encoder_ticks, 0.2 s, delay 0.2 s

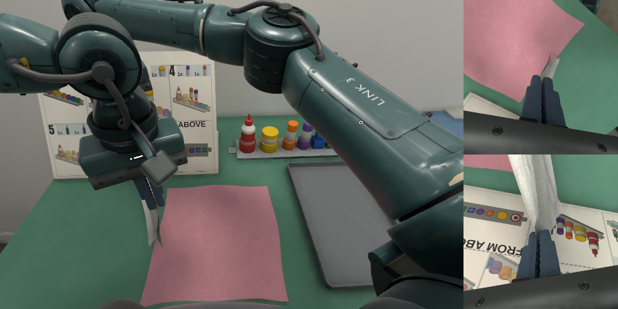R joints 103 1 -97 49 103 -95 -134, 571 -15 158, -1 -2 -100, -1 100 -2, 2. L joints 116 13 -99 107 -66 81 90, 343 -16 158, 0 0 -100, 1 100 0, 2. Torso joints 301. Base. Head -25 42. Camera 106 -34 436, 67 -32 -67, -42 -91 0
3216,2063,950,2602,3219,968,525,2,3370,2196,923,3270,1295,2964,3072,2,301,0,0,2048,1763,2526

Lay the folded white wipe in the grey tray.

3217,2064,950,2603,3219,969,526,0,3371,2197,923,3272,1295,2964,3074,0,301,-48,-50,1934,1763,2526
